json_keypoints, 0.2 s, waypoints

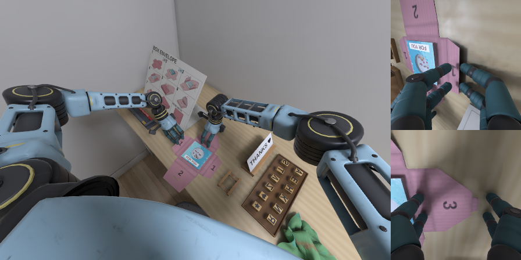R 490 54 15, 2 0 -100, 93 -36 2, 99, tips 18 -59 131, 19 56 132, -19 56 132, -19 -59 130. L 411 211 27, -19 -51 -84, 30 78 -54, 12, tips 19 14 131, 19 -14 131, -19 -14 131, -19 14 131. Base. Camera 120 23 587, 54 18 -82, 31 -95 0
{"right": {"points": [487.8, 54.2, 134.6, 434.8, 75.3, 13.4, 546.0, 32.9, 15.8], "thumb": [18.3, -58.7, 130.9], "index": [18.6, 56.5, 131.7], "middle": [-18.6, 56.0, 131.7], "ring": [-18.6, -58.5, 130.5]}, "left": {"points": [433.9, 271.4, 128.3, 415.7, 223.2, 18.7, 406.0, 197.8, 36.3], "thumb": [18.8, 14.2, 131.4], "index": [18.6, -14.4, 131.3], "middle": [-18.6, -14.4, 131.5], "ring": [-18.6, 14.1, 130.9]}, "base": [0.0, 0.0, 0.000]}

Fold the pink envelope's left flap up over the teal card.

{"right": {"points": [481.8, 57.2, 122.6, 435.5, 74.8, -1.2, 543.7, 33.2, 7.0], "thumb": [18.5, -56.0, 131.7], "index": [18.6, 54.9, 131.7], "middle": [-18.6, 56.1, 131.8], "ring": [-18.6, -56.1, 131.5]}, "left": {"points": [427.0, 252.9, 122.9, 408.3, 203.5, 14.0, 398.8, 178.5, 31.7], "thumb": [18.8, 14.3, 131.4], "index": [18.6, -14.3, 131.3], "middle": [-18.6, -14.3, 131.5], "ring": [-18.6, 13.6, 131.1]}, "base": [0.1, 0.0, 0.000]}
